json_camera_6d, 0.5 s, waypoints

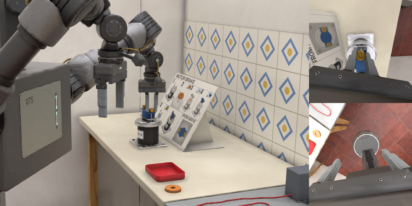R -113 13 1312, -1 98 21, -29 19 -94, 110. L -13 24 2089, -2 98 20, -100 0 -9, 22. Camera 621, 1 -98 -21
{"right": {"position": [-0.113, 0.013, 1.312], "rotation": [0.958, 0.072, -0.279, -0.288, 0.195, -0.938], "gripper": 0.110}, "left": {"position": [-0.013, 0.024, 2.089], "rotation": [0.086, 0.204, -0.975, -0.996, 0.003, -0.087], "gripper": 0.022}}

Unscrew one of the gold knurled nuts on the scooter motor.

{"right": {"position": [-0.112, 0.013, 1.312], "rotation": [0.958, 0.072, -0.279, -0.288, 0.194, -0.938], "gripper": 0.110}, "left": {"position": [-0.012, 0.024, 2.089], "rotation": [0.942, 0.080, -0.326, -0.336, 0.188, -0.923], "gripper": 0.011}}
